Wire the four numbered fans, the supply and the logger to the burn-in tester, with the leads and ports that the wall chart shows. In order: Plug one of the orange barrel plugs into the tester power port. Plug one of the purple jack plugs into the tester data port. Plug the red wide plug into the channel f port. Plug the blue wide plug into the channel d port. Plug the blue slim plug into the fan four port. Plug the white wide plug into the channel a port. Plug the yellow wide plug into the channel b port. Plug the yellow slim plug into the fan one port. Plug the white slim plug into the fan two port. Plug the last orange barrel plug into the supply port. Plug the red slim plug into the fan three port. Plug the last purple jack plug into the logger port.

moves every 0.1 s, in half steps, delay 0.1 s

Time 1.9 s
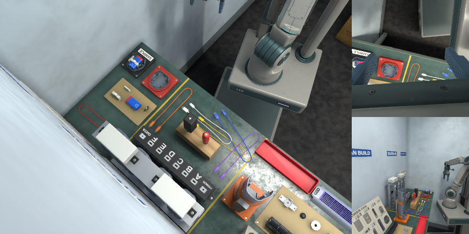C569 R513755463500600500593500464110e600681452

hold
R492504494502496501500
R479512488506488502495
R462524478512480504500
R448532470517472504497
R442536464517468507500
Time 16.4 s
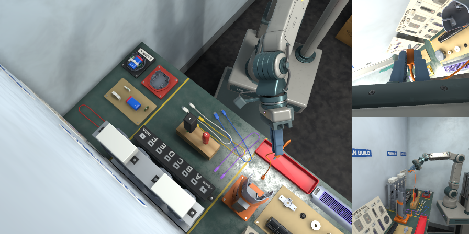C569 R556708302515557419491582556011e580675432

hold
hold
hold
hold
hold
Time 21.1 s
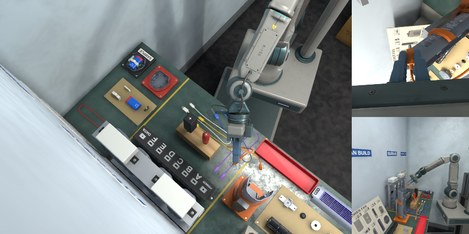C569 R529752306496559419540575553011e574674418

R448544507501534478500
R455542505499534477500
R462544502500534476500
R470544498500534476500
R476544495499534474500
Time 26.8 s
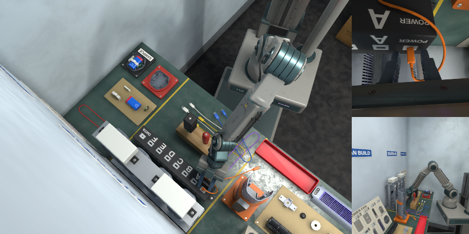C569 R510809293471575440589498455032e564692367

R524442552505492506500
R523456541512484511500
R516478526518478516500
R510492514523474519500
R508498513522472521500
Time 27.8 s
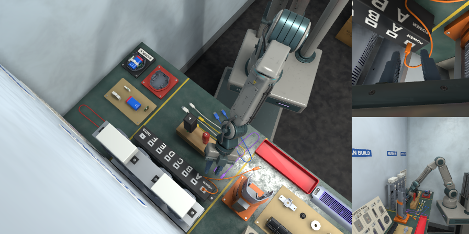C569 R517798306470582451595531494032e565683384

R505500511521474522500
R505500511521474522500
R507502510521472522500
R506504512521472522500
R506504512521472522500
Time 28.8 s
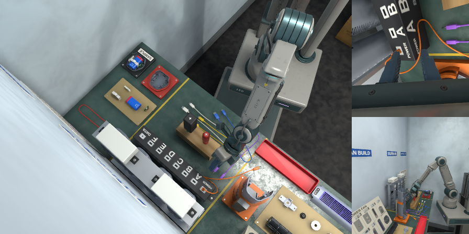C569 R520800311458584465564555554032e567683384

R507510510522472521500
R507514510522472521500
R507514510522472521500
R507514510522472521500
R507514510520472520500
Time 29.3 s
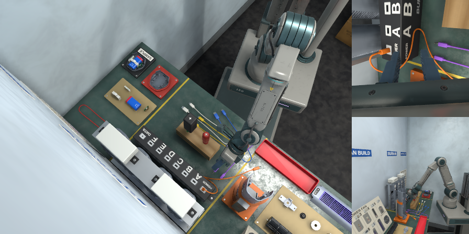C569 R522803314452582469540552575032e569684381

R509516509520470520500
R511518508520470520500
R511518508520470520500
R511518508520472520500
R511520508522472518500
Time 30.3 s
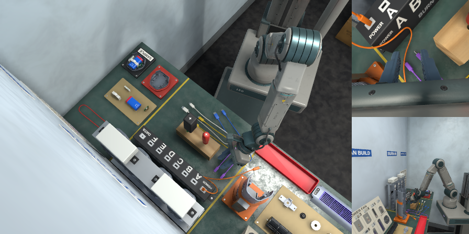C569 R528812318441575470481523595032e573689372

R515524506520468517500
R514524505519470518500
R506538499517472517500
R496552495514478512500
R489554492508486506500
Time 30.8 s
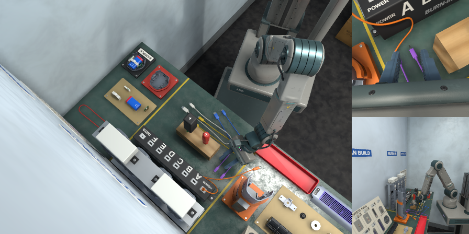C569 R530820319439572466454503589032e574695363

R484544491
R490526493
hold
R500500500
hold
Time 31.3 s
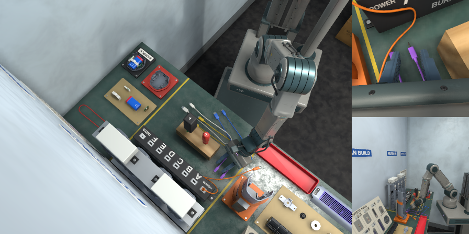C569 R528828317439572465451500587032e572700357

hold
R488512499500498500494
R481524499501498498492
R478532497
R485528497501498498500
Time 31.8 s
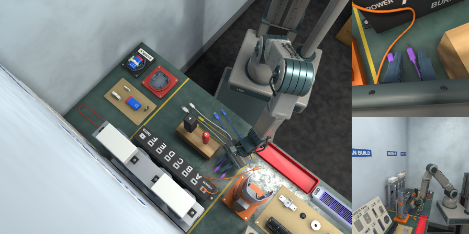C569 R525832317440572465450500587024e569702355

R491524496
R494520498
R497512498
hold
hold
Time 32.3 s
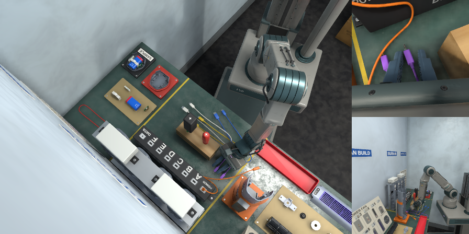C569 R524835317441572465449500586024e566706352

hold
R498504499500500500476
hold
hold
R501504496
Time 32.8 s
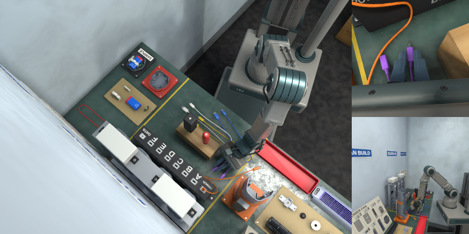C569 R523835317440572465450500586010e567706352

hold
hold
R501490498
R501476498
R499460502499502502500
R499452504498506503500
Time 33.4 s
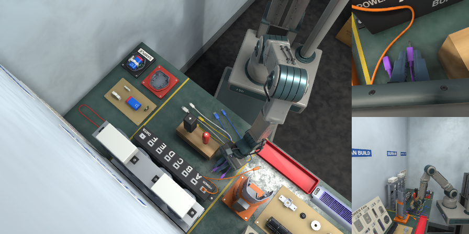C569 R524830317440572465450500586010e568702355

R503446507497508508500
R503440510496510509500
R502426511496512509500
R501412513496514509500
R501400516496518509500
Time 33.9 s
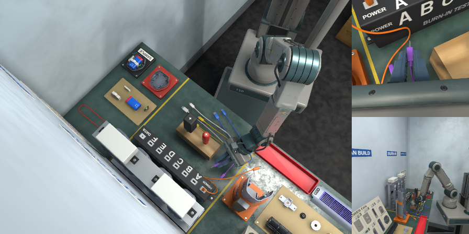C569 R524814319433567468457500590010e575692366

R501394516494520508500
R499386519493524510500
R499380522493528510500
R500380524494530508500
R498382523495532507500
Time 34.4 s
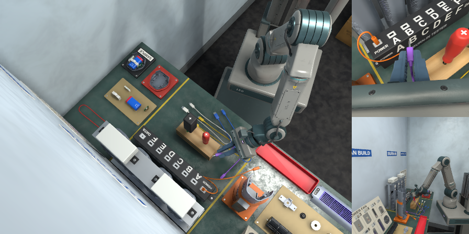C569 R524786323422560480477502597010e579680388

R495382524496534502500
R495382524496534499500
R493384524493534495500
R490386525493536493500
R488390523494536488500
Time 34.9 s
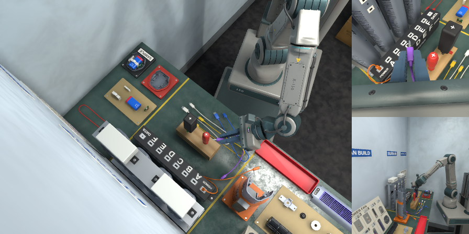C569 R523754329421562502509508599010e578676405

R488392523493534485500
R487394525493534483500
R487398525490534480500
R488404523490530480500
R488412523490528480500
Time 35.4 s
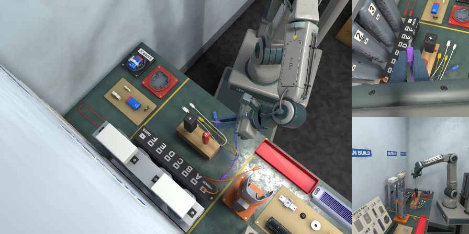C569 R520728335435574517537511592010e576675411

R490426520490524483500
R492442514492518487500
R494452513494516488500
R494456513494514488500
R494460513492512487500
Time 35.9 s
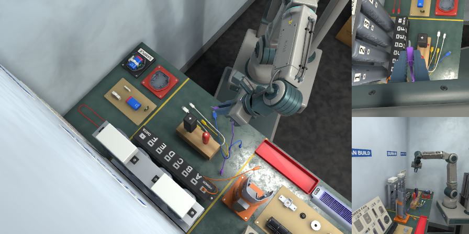C569 R518714338448583520552512585010e575675411

R496466512493510490500
R497478508
R499492502498504499500
hold
hold
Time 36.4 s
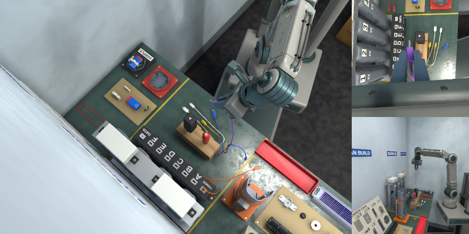C569 R518711339451585520556513582010e575675411

hold
hold
hold
hold
hold
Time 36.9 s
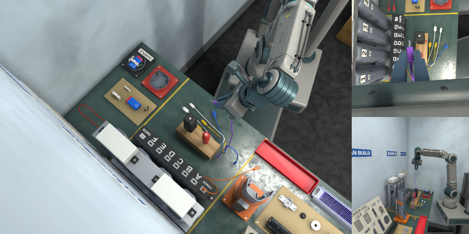C569 R518711339451585520556513582010e575675411

hold
hold
hold
hold
hold
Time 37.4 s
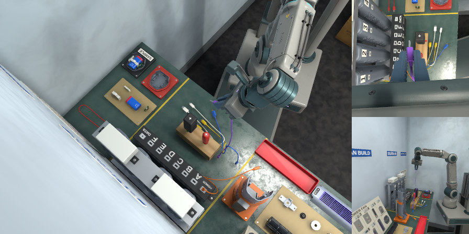C569 R518711339451585520556513582010e575675411

hold
hold
hold
hold
hold
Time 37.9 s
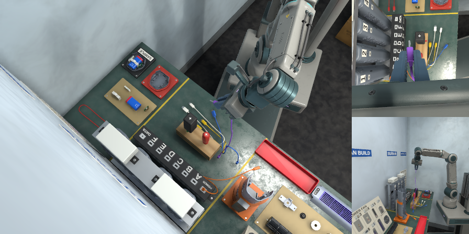C569 R518711339451585520556513582010e575675411

hold
hold
hold
hold
hold
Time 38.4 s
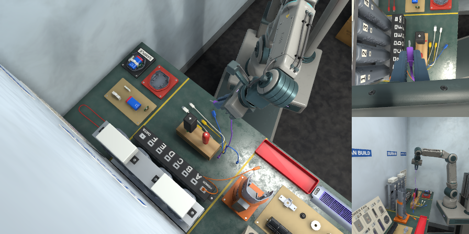C569 R518711339451585520556513582010e575675411

hold
hold
hold
hold
hold
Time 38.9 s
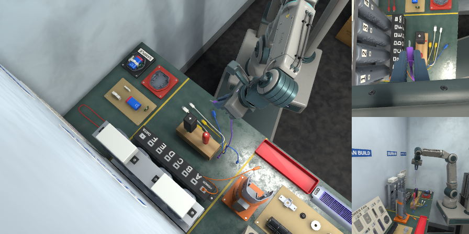C569 R518711339451585520556513582010e575675411

R500498500501498498500
R500494500506494499500
R500490497511488498500
R502486494517482497500
R501484491522480496500
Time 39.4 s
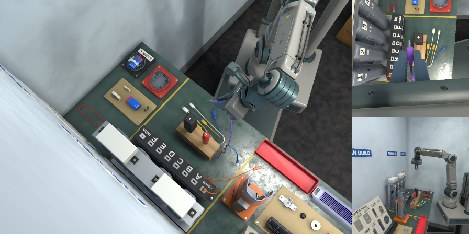C569 R518708339451584522548504588010e575675409

R501484491524478497500
R501482491522476496500
R503480492522476496500
R501480491522478496500
R501482491522478496500
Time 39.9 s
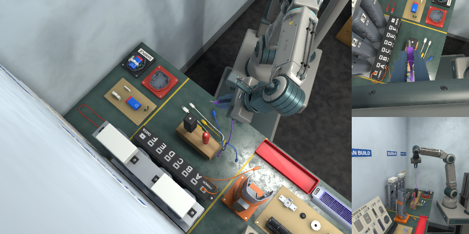C569 R518704336448581529529485594010e575676403

R501482491522476496500
R500482493522476496500
R501482491524476497500
R500482490524478497500
R501480491522478496500
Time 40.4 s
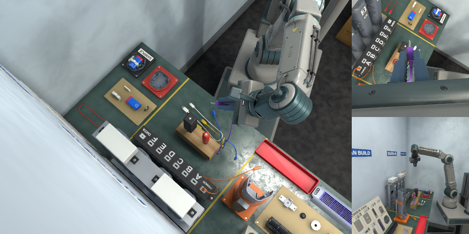C569 R519699334444576534509465593010e574677398

R501480491522478496500
R501482491522476496500
R501482491524476497500
R501482491522476496500
R500480490522478496500
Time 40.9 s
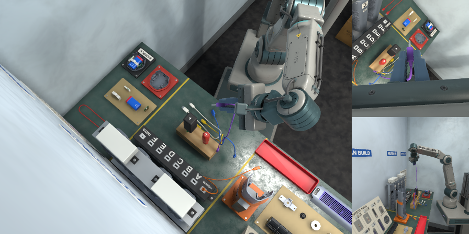C569 R519695332439571536489448585010e574678394

R500482490522478496500
R500482490524476497500
R501482491524476497500
R501480491522478496500
R501482488520478497500
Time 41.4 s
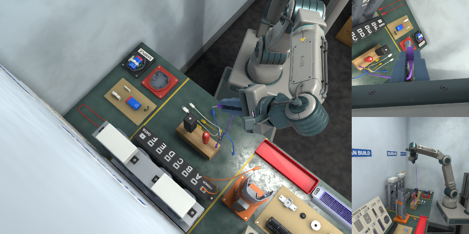C569 R519690329434566537471433569010e575680390

R501486491517482497500
R501488496513486499500
hold
R498498499503498500500
R500500500
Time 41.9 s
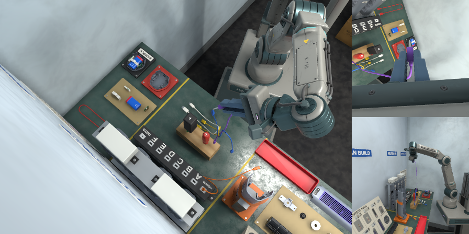C569 R519688328432564536466429561010e575680389

hold
hold
hold
hold
hold
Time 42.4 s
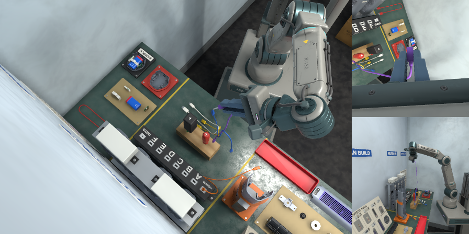C569 R519688328432564536466428561010e575680389

hold
hold
hold
R507470493
R514444488e512518455
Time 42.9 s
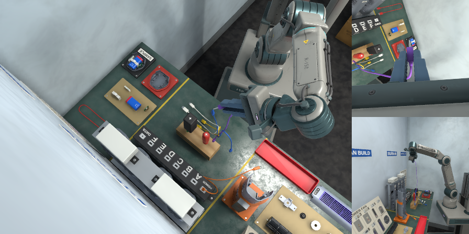C569 R520685327432564536465429561010e575680388

R505480493e517506483
R486556512e513486536
R471596526
R490530510
R519436484
